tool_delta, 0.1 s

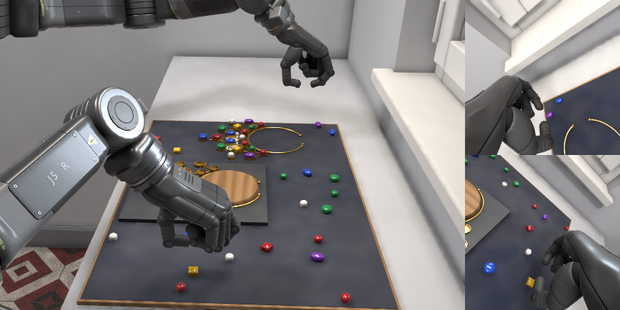R -40 443 539, 0 100 0, 100 0 1, 11, tips 17 27 106, 18 62 108, 7 43 74, -10 40 66, -21 39 59. L 153 378 971, 0 100 0, -99 0 -13, 10, tips 17 -28 106, 18 -62 108, 6 -43 73, -10 -40 66, -21 -39 59. Base. Camera 491, 0 48 88, 100 -1 0

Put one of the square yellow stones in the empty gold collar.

R498497509500500499497t500503499i500500500m500500500r500500501l500500500 L489485529500500497497t501498499i500501500m500500500r500499500l500500500 B500500500
